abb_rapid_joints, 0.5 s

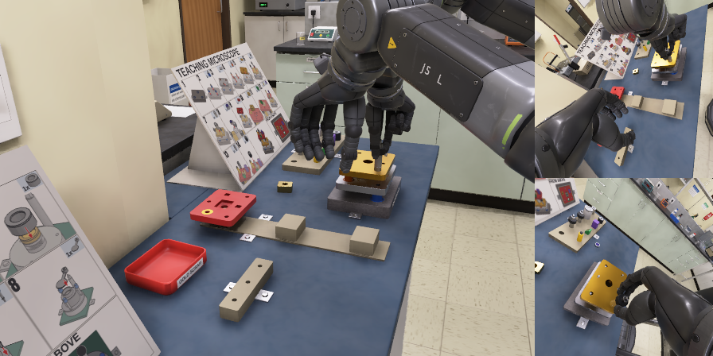R joints 122 -13 -114 77 120 -106 172, 400 43 130, 0 0 -100, -8 -100 0, 20, tips 16 29 125, 24 63 125, 6 65 125, -10 43 56, -22 42 51. L joints 96 78 -70 114 104 -73 -7, 419 299 203, 0 0 -100, -71 70 0, 36, tips 15 -21 124, 21 -72 125, 4 -72 125, -13 -73 121, -27 -75 109. Torso joints 254. Base. Camera 265 906 439, 36 -84 -40, -92 -38 -2
T_ROB_R: MoveAbsJ [122.0,-12.9,-114.4,77.5,120.4,-105.9,172.3], vmax, fine, tool0;
T_ROB_R: g_MoveTo 19.7;
T_ROB_R: Set_thumb [15.7,29.2,124.5];
T_ROB_R: Set_index [24.2,63.1,125.2];
T_ROB_R: Set_middle [6.2,64.6,125.1];
T_ROB_R: Set_ring [-10.0,43.4,55.6];
T_ROB_R: Set_little [-21.8,42.1,50.7];
T_ROB_L: MoveAbsJ [96.3,77.7,-69.7,114.1,103.9,-73.2,-6.6], vmax, fine, tool0;
T_ROB_L: g_MoveTo 36.3;
T_ROB_L: Set_thumb [15.3,-21.2,124.3];
T_ROB_L: Set_index [21.1,-72.5,125.2];
T_ROB_L: Set_middle [4.0,-72.5,124.8];
T_ROB_L: Set_ring [-12.5,-72.9,121.2];
T_ROB_L: Set_little [-27.3,-74.8,109.3];
Set_torso [254.5];
Set_base [0.0,0.0,0.0];

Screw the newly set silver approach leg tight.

T_ROB_R: MoveAbsJ [115.7,-6.5,-102.9,91.2,97.3,-109.3,156.4], vmax, fine, tool0;
T_ROB_R: g_MoveTo 29.2;
T_ROB_R: Set_thumb [15.6,23.7,124.6];
T_ROB_R: Set_index [24.4,68.2,125.3];
T_ROB_R: Set_middle [6.2,68.7,125.1];
T_ROB_R: Set_ring [-10.1,43.7,55.4];
T_ROB_R: Set_little [-21.2,41.3,51.2];
T_ROB_L: MoveAbsJ [96.3,77.7,-69.6,114.1,103.9,-73.2,-6.5], vmax, fine, tool0;
T_ROB_L: g_MoveTo 36.0;
T_ROB_L: Set_thumb [15.3,-21.3,124.3];
T_ROB_L: Set_middle [3.6,-72.6,125.1];
T_ROB_L: Set_ring [-12.5,-72.5,121.2];
T_ROB_L: Set_little [-27.2,-74.7,109.3];
Set_base [0.0,-0.1,0.0];
